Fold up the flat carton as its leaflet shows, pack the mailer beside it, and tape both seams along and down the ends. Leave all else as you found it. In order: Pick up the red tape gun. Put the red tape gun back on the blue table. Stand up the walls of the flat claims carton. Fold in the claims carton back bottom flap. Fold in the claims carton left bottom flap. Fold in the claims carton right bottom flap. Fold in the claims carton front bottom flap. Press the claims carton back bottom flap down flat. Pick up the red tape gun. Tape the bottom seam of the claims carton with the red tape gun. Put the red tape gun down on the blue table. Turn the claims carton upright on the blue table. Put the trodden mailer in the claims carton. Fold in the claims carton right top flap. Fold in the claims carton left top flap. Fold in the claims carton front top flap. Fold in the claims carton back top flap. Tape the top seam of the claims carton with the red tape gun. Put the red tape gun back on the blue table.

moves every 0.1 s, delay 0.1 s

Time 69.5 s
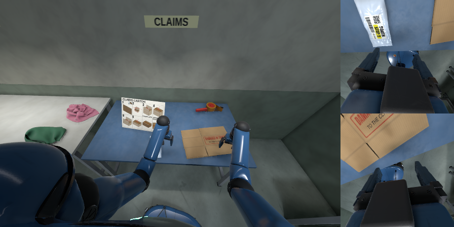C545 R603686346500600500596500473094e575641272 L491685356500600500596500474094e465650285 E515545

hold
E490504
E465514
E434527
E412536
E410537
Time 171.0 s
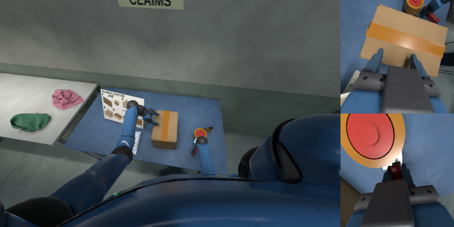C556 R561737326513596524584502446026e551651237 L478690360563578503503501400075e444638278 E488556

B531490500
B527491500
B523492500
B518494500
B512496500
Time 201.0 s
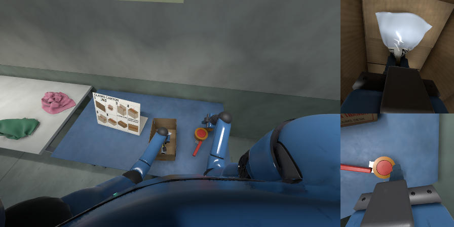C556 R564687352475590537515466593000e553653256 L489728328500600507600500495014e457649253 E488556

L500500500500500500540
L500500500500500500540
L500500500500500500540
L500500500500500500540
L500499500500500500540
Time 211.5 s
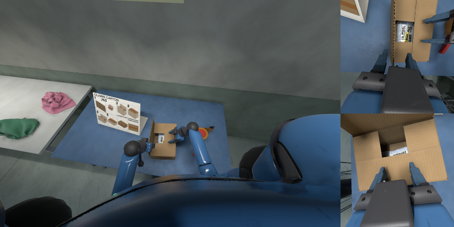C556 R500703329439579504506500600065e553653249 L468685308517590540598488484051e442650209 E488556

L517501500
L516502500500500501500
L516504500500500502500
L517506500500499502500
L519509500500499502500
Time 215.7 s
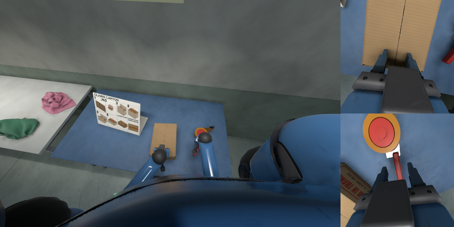C556 R559709320514597522584500446056e552649227 L489704307503590543600500494051e438652219 E488556

hold
hold
hold
R502517504
R505534508500499500500
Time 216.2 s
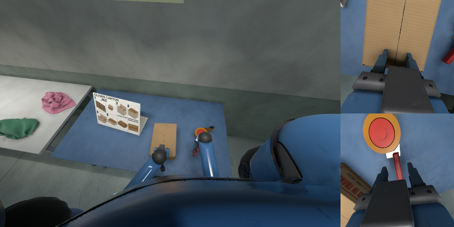C556 R559710320514597522584500446056e552649228 L489704307503590543600500494051e438652219 E488556

R506538510
R505534510
R504529507
R504522505
R502511503
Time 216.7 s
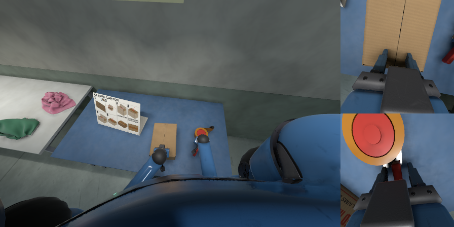C556 R562729324514597521584500446056e551651234 L489704307503590543600500494051e438652219 E488556

R501503502
hold
R500500500500499501460
R500500500500499501460
R500500500500500500460
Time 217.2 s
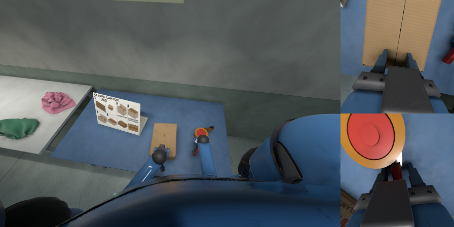C556 R562731325513597522585500447056e551651236 L489704307503590543600500494051e438652219 E488556

R500500501
hold
R501501501500500500460
hold
hold
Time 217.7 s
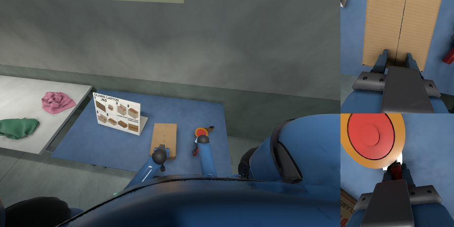C556 R562730325514597522585500447026e551651236 L489704307503590543600500494051e438652219 E488556

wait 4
R500496500
R500491500
R500483503
R499477503501501501500
R492472507500506507500
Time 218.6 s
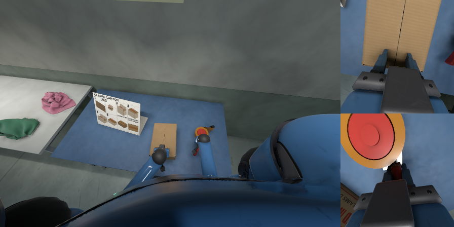C556 R562725325513597521585500447026e551651235 L489704307503590543600500494051e438652219 E488556

R483469514499511514500
R474467523498515519500
R466466530497518522500
R461467535496519523500
R459468536495518523500
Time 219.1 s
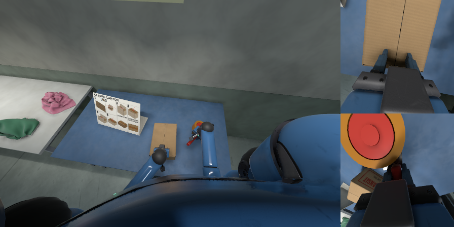C556 R548708335486598516564521426026e551652244 L489704307503590543600500494051e438652219 E488556

R458470536493517523500
R457470537492517524500
R456471538492516524500
R456472538491515524500
R457472538490514525500
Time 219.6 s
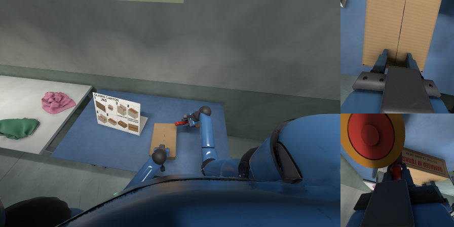C556 R524692355448585511525527407026e552651267 L489704307503590543600500494051e438652219 E488556

R458472537489512526500
R458473536488510526500
R459473535488509526500
R460474532488507526500
R463476529487505525500
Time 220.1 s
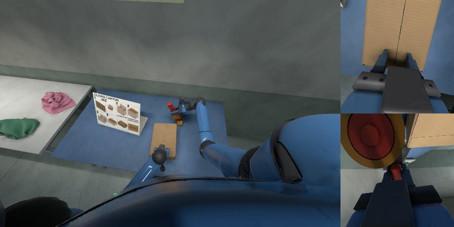C556 R501678374415552507497508400026e552645288 L489704306503590543600500494051e438652219 E488556

R469480522489503521500
R477486514493502515500
R488492507497501508500 L500507500499500500500
hold
hold
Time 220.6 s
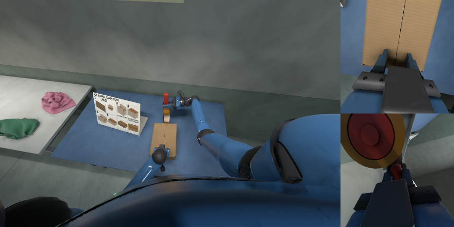C556 R488671382404526504494493400026e549638302 L489704306503591542600500494051e438652219 E488556

hold
R500506502494500501500
R499511502489500501500
R499511500488500501500
R499510498488500500500
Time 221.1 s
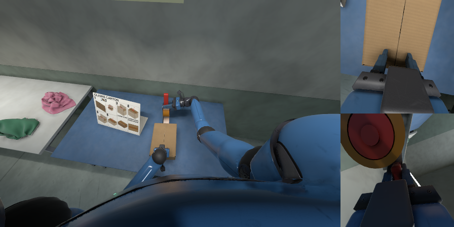C556 R488674382403525501494482402026e549636305 L489704307503591542600500494051e438652219 E488556

R500506498492499500500
R500503496494499500500
hold
hold
R501495498
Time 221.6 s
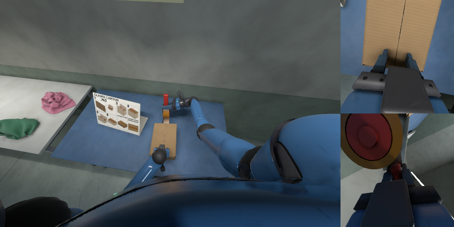C556 R487676382403525499494476403027e549634307 L489704306503591542600500494051e438652219 E488556

R501489498
R500485498
R500485497
R500485496498500501500
R500484494499500501500
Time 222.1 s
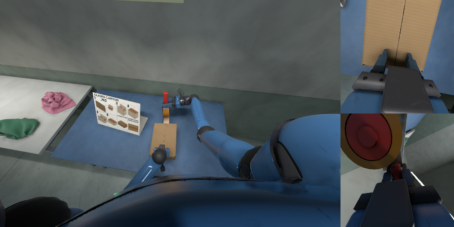C556 R488669382403525499494476403027e549636305 L489704306503591542600500494051e438652219 E488556

R500484492501500500500
R499485489502500500500
R499485487504500500500
R500486485506500500500
R500486485507500500500
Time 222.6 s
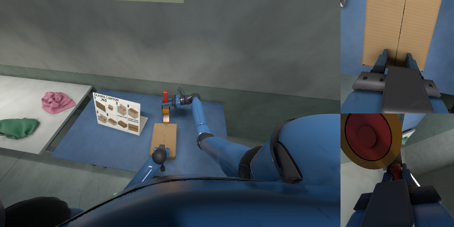C556 R487661377404526502494485401027e549641297 L489704306503591542600500494051e438652219 E488556

R499487486508500500500
R499493486508500500500
R500498487508499500500
R500500487507499500500
R499501487508500500500
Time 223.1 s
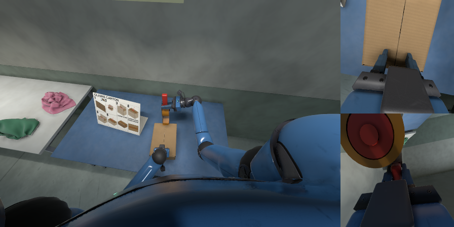C556 R487657369404526506494500400026e549646287 L489704307503590543600500494051e438652219 E488556

R499501486508500500500
R500503486507500500500
R500504486507500500500
R499505486507500500500
R499506485506499500500
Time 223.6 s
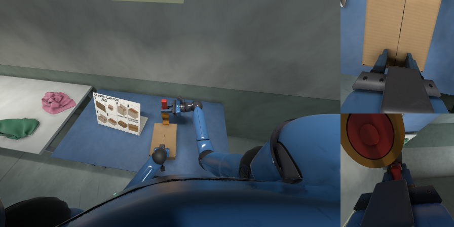C556 R487656362404525510493516402026e550649277 L489704307503590543600500494051e438652220 E488556

R499507484505499499500
R499508484505500499500
R499508483505500499500
R499508482504500499500
R499509482503500500500
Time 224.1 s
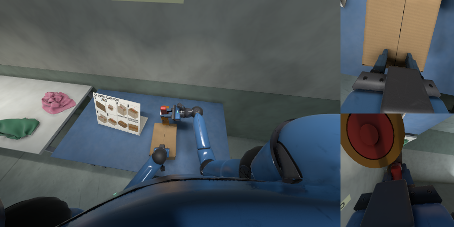C556 R486657354404525514494530405026e550652267 L489704307503590543600500494051e438652220 E488556

R499509482503499500500
R499508481503499499500
R499508481503500499500
R499508481503500499500
R499507481503500499500
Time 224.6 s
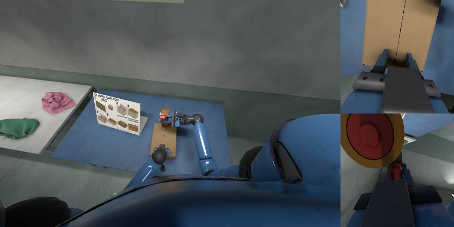C556 R485658342404523517494544410026e552653254 L489704307503590543600500494051e438652219 E488556

R499507483502500500500 L500506501499501500505
R500505490500499500500 L497499503500510499500
R500504497 L493493505502520497512
L490489508503527496500
L489490507504531496506
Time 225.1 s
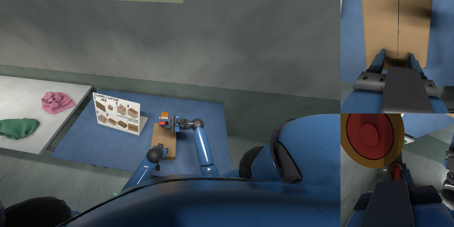C556 R485659336404522518495549413026e552652246 L487702308514590542596498473063e437651216 E488556

L488492507505533495500
L488494507505533496506
L487497507505534496500
L487498506504535496500
L486499506505537496500
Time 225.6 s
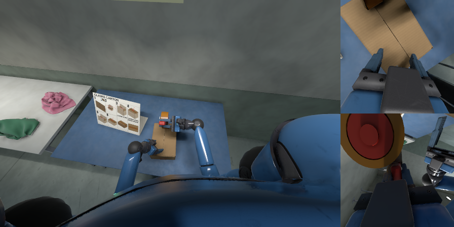C556 R485659336404522518495549413026e552652247 L480699312546584530561495421075e444651213 E488556

L484502506505537495500
L484505505504531496500
L487508504503522498500
L493511503502512499500
L498513501
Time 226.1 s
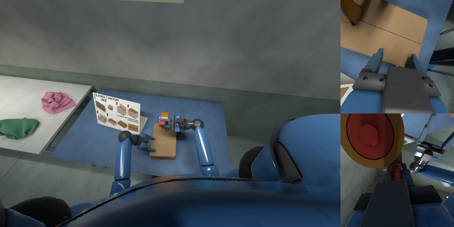C556 R485659336404523518495548413026e553652246 L472701314562578506510500400075e446653231 E488556

L500511500
L500508500
L500509500
hold
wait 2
L500509501 B499500500
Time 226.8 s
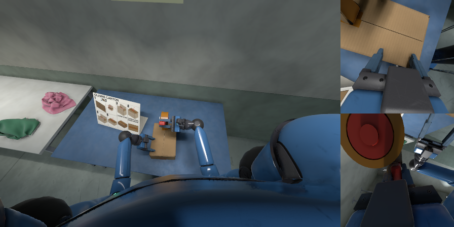C556 R485659336404522518495549413026e552653247 L472704315563577505508500400075e446653233 E488556

L500509503 B497501500
L500509504 B496501500
L500509505 B495501500
L500509507 B494502500
L501509508 B493503500
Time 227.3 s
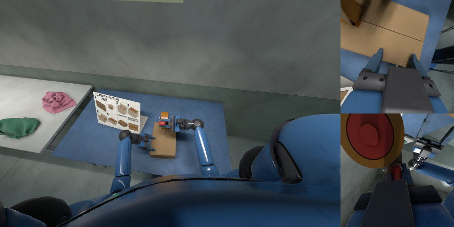C556 R485659336404522518495549413026e552652247 L472703317563577505508500400075e445653235 E488556

L500509509 B492502500
L500509511 B490502500
L501509512 B489503500
L501509513 B489504500
L501509514 B488503501
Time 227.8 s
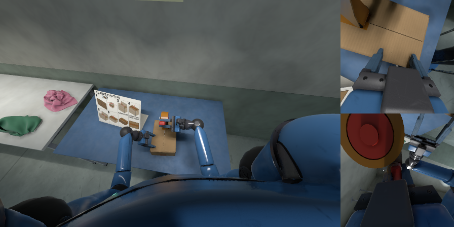C556 R485659336404522518495549413026e552652248 L472703322563577505508500400075e445652241 E488556

L500509515 B487503501
L500509516 B486504500
L501509516 B486505500
L500509517 B485504500
L500509517 B485504500
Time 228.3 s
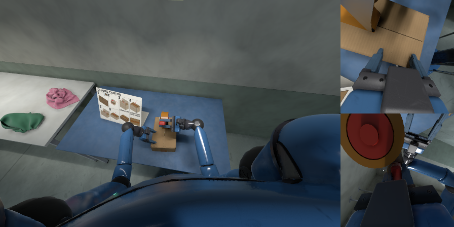C556 R485659336404522518495549413026e552653248 L473703331563577505508500400075e444651249 E488556

L500509518 B485504500
L501509518 B484505500
L500509519 B484505500
L500509518 B484504500
L500509518 B485504501
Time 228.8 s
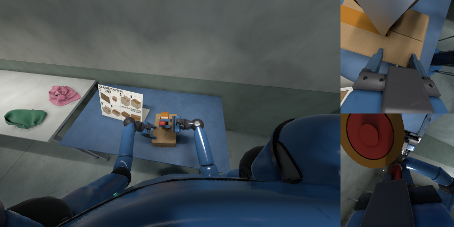C556 R485659336404522518495549413026e552653248 L473703340563577505508500400075e443649259 E488556

L500509518 B485504501
L500509518 B485504500
L500509517 B485504500
L500509516 B486504500
L500509516 B487504500
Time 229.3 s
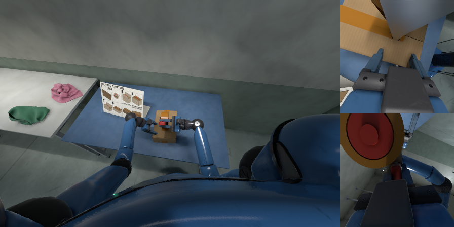C556 R485659336404522518495549413026e552653248 L474703349563577505508500400075e443645268 E488556

L500509515 B488504500
L499509514 B489503500
L499509513 B489503501
L499509513 B490503501
L499509511 B492502500
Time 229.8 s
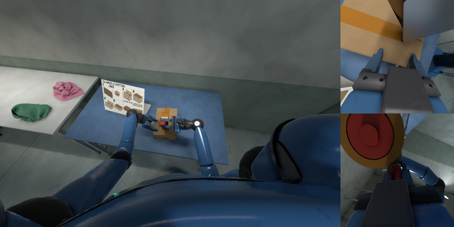C556 R485659336404522518495549413026e552653248 L475703355564577505508500400075e443641275 E488556

L498509509 B493502500
L499509509 B493502500
L498509508 B495502500
L498509506 B496501500
hold
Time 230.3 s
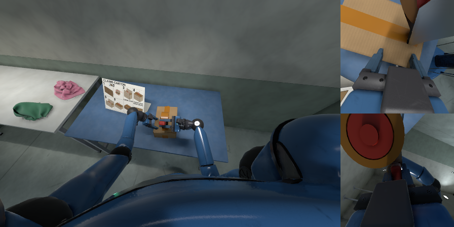C556 R485659336404522518495549413026e552653248 L475703359564577505508500400075e442638280 E488556

L498509503
hold
hold
R499503495503500500500 L499504502500500500500
R498506487506500499500 L499506502
R498507484506500499500 L499508502
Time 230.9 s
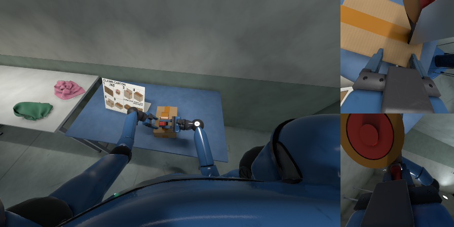C556 R485659335404522519495551414026e552652245 L475703359564577505507500400075e442638280 E488556

R499508483505500500500 L500510501
R499508483505500500500
R499509484505500499500
R499509485504500499500
R499509484504500500500
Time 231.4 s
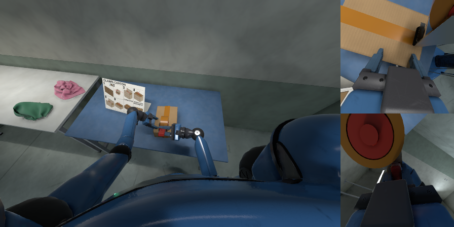C556 R484663325405520522495563423026e555651234 L475703360564576505507500400075e442638281 E488556

R498510483504500500500 L500510501
R498510483504500499500
R499510483504500499500
R499510483505500500500
R498511484505500500500
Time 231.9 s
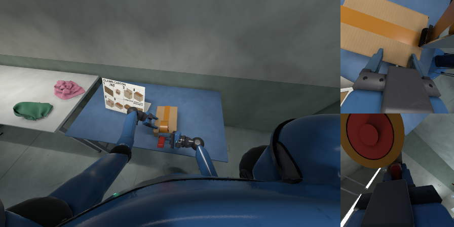C556 R484666314405517525495574433026e559647223 L475703360564576505507500400075e443638281 E488556

R498512484505499499500
R498512485507500499500
R498511487510500499500
R499514488511500499500
R499515489511500499500
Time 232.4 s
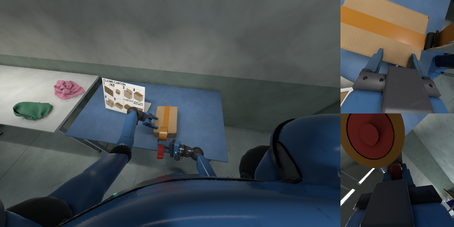C556 R483673304405514528496583444026e565644216 L475703360564576505507500400075e443638281 E488556

R499516490510500499500
R499517491511500499500
R499518491511500499500
R499517492510499499500
R499510496507500499500
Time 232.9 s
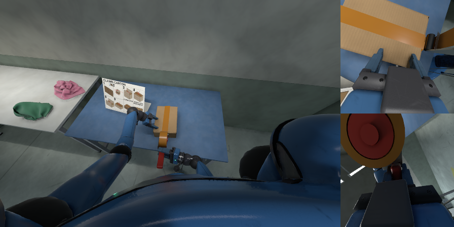C556 R483682297405510530497592462026e570642215 L475703360564576505507500400075e443638281 E488556

R499503500503500500500
hold
hold
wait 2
R499499503
R499499504
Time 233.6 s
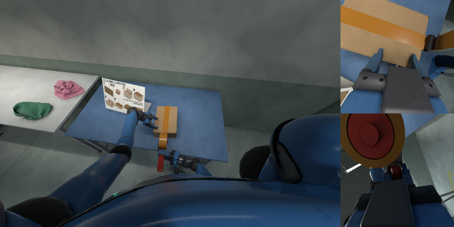C556 R482685296405508530498594467026e571642216 L475703360564576505507500400075e443638281 E488556

hold
hold
hold
R499500506
R500500510
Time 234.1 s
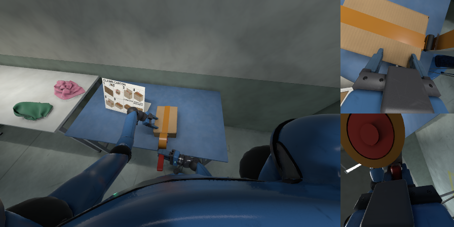C556 R482684296405508530498594467026e571643216 L475703360564576505507500400075e443638281 E488556

R500500512
R500501511
R500504510
R500508509
R500509508
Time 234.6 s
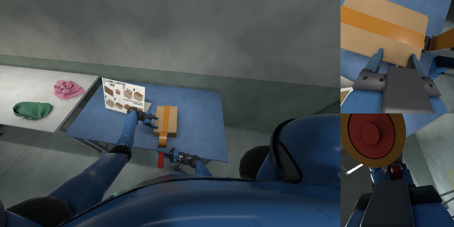C556 R482686300405509530498594465027e568644218 L475703360564576505508500400075e443637281 E488556

R500509507
R500509507
R500508508
R500505507
hold
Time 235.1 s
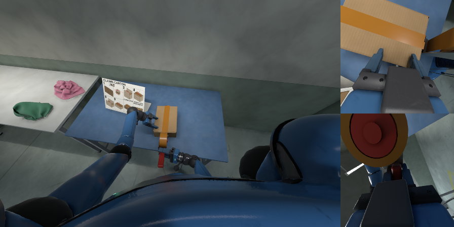C556 R483691301405509530498593465028e566645220 L475703360564576505508500400075e443637281 E488556

hold
hold
R500489516494501500500
R501480527485500501500
R501477531482500501500
R501477532482501501500
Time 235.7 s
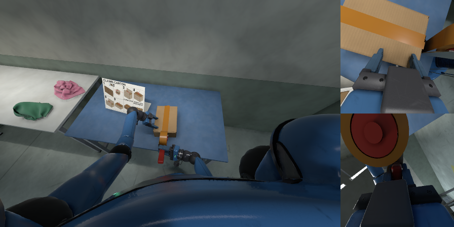C556 R483688305405512527497587452028e563646221 L475703360564576505508500400075e442637281 E488556

R502476531481501501500
R502477527483501501500
R501486518491501501500
hold
hold
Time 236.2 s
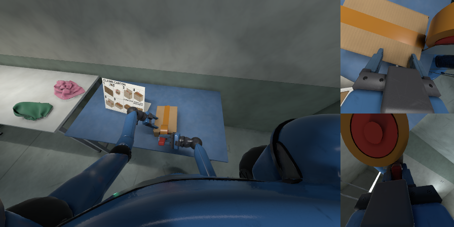C556 R484677317404520522496565424028e557649229 L475703360564576505508500400075e443637281 E488556

R499499504503501500500
hold
hold
R499495491
R498490480 L500508498
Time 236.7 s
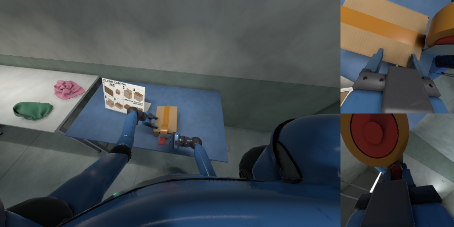C556 R484677318405520522496564424028e557649229 L475703360564576505508500400075e443637281 E488556

R498484481 L500498498
R501477489501500499500 L500487498
R508473498498503494500 L499482499
R519474506495507488500 L497485497
R533480515494510482500 L496489495
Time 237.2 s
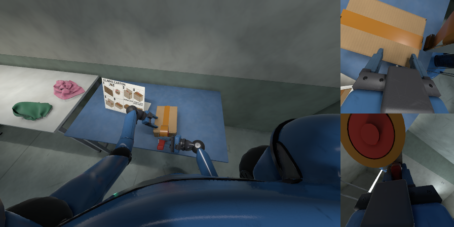C556 R485667310406525525497564423026e561646218 L475699358563577505508500400075e443639277 E488556

R545488521493513479500 L495491494501500500500
R553495526493514478500 L494492494
R557501528493514477500 L494493494501500500500
R558505528492513478500 L495495494501500500500
R558507528492512480500 L495496494501500500500
